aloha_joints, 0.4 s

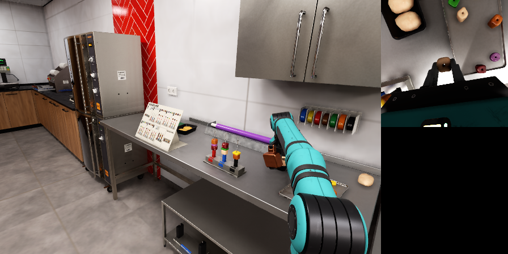R joints -44 -10 98 -13 77 -141, 491 344 137, 34 3 -94, 10 -99 1, 29. Base. Camera -396 -180 602, 52 80 -31, 84 -55 1
[-0.762, -0.175, 1.709, -0.224, 1.336, -2.462, 0.27, 0.000, 0.000, 0.000]

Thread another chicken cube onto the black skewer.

[-0.988, -0.071, 1.482, -0.261, 1.493, -2.307, 0.22, 0.000, 0.000, 0.000]
